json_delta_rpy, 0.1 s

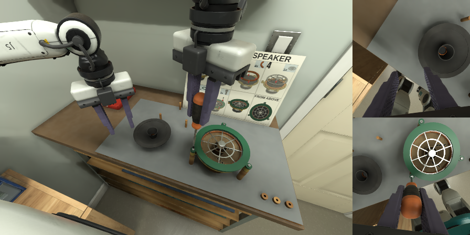R 389 31 252, 0 0 -100, -54 -84 0, 29. L 380 266 149, 0 0 -100, 66 -75 0, 51. Base. Head 15 45. Camera 148 21 477, 68 18 -71, 26 -97 0

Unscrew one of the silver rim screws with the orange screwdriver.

{"right": {"rotation": {"roll": 0.1, "pitch": -0.2, "yaw": -10.6}, "grip": 0.15}}
